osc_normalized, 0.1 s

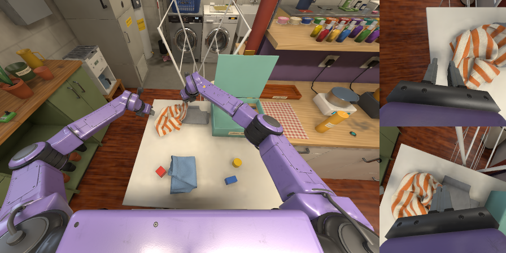R 695 21 116, 42 22 -88, 47 -88 0, 2. L 634 240 71, 45 -14 -88, -29 -96 1, 27. Base. Head 0 55. Camera 123 0 651, 57 0 -82, 0 -100 0

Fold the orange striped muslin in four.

[0.002, 0.021, 0.001, 0.000, 0.001, 0.007, 0.98, -0.010, 0.019, 0.001, 0.000, -0.002, 0.006, 0.42, 0.000, 0.000, 0.000, 0.000, 0.000]
